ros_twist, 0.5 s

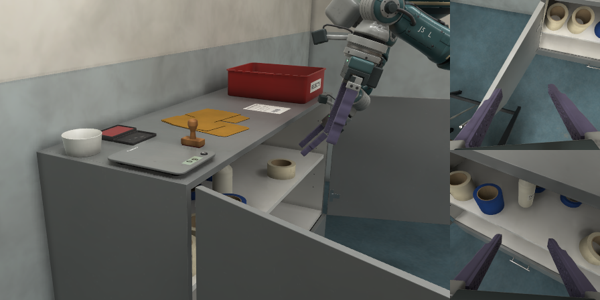R 114 -264 206, 64 -27 -72, -39 -92 0, 80. L 362 303 434, 29 -7 -96, -45 -89 -7, 80. Camera 788 1005 659, -29 -91 -31, -95 30 1

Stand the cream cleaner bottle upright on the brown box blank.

right_twist: {linear: {x: 0.000, y: 0.000, z: -0.091}, angular: {x: 0.00, y: 0.00, z: 0.00}}
right_gripper: {position: 0.080}
left_twist: {linear: {x: 0.000, y: 0.000, z: -0.092}, angular: {x: 0.00, y: 0.00, z: 0.00}}
left_gripper: {position: 0.080}
